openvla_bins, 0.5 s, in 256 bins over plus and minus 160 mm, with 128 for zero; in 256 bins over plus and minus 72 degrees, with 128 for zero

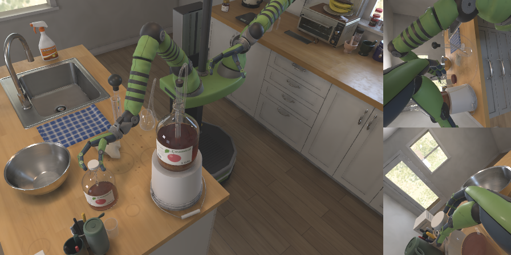R -373 152 1131, -3 90 -44, -100 -5 -2, 56, tips 14 5 146, 23 76 144, 6 77 144. L 173 -252 1411, -13 99 -11, 99 12 -6, 118, tips 15 35 137, 23 -120 138, 6 -120 138. Camera 1125, 5 -72 -69

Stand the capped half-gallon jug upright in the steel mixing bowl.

128 129 127 134 127 127 123 129 128 128 128 128 128 128 128 128 128 128 128 128 128 128 255 128 128 128 128 128 128 128 128 128
